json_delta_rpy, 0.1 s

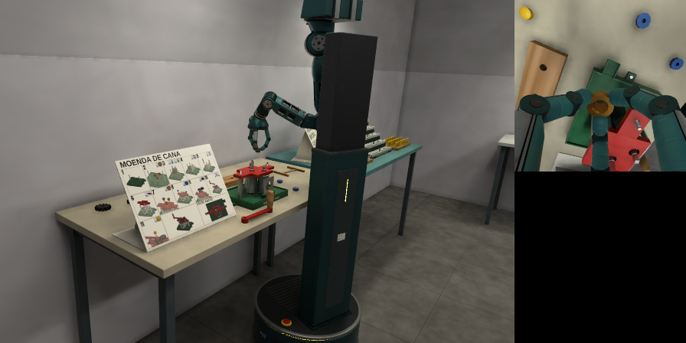R 259 163 190, -1 -3 -100, -98 -19 2, 22, tips 0 -19 151, 17 10 151, -17 10 150. Base. Camera -1232 1175 576, 80 -54 -27, -55 -83 4

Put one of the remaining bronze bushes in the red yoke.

{"arm": {"position": {"x": -16.2, "y": 13.7, "z": 6.5}, "rotation": {"roll": 0.2, "pitch": -0.2, "yaw": 2.2}, "grip": 0.05}}
